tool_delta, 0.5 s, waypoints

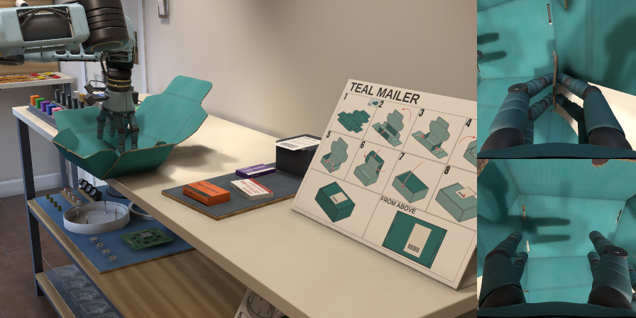R -313 377 1485, -11 99 7, -63 -12 77, 100, tips 19 -59 132, 19 57 133, -19 60 132, -19 -57 133. L -351 391 1670, -1 97 -25, -47 22 85, 0, tips 19 6 131, 19 -8 131, -19 -8 131, -19 5 130. Base. Camera 1275, 0 28 96, 100 1 0

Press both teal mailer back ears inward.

R432421452476510482467t500519499i500483498m500481499r500518498 L500500502500500500500t500486493i500521489m500521489r500483490 B500500500
